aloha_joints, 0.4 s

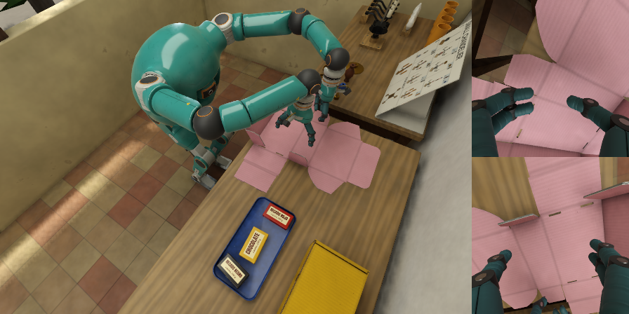R joints 130 46 -78 75 103 -95 -109, 584 -58 98, -1 1 -100, -98 21 1, 122, tips 0 -70 145, 12 69 147, -12 69 147. L joints 122 53 -76 75 -78 86 -17, 625 105 56, 4 -16 -99, 41 -90 16, 45, tips 0 32 133, 12 -31 131, -12 -31 130. Torso joints 323. Base. Camera 715 -604 785, -32 43 -84, 85 52 -6
[2.129, 0.925, -1.323, 1.300, -1.369, 1.499, -0.293, 0.36, 0.000, 0.032, 0.133, 0.012, -0.031, 0.131, -0.012, -0.031, 0.130, 2.275, 0.797, -1.369, 1.304, 1.805, -1.664, -1.910, 0.97, 0.000, -0.070, 0.145, 0.012, 0.069, 0.147, -0.012, 0.069, 0.147, 0.323, 0.000, 0.000, 0.000]

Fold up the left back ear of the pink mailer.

[2.050, 1.001, -1.252, 1.299, -1.320, 1.465, -0.673, 0.32, 0.000, 0.032, 0.132, 0.012, -0.029, 0.130, -0.012, -0.028, 0.130, 2.232, 0.809, -1.356, 1.371, 1.764, -1.639, -2.056, 0.96, 0.000, -0.070, 0.146, 0.012, 0.069, 0.147, -0.012, 0.069, 0.147, 0.323, 0.000, 0.000, 0.000]
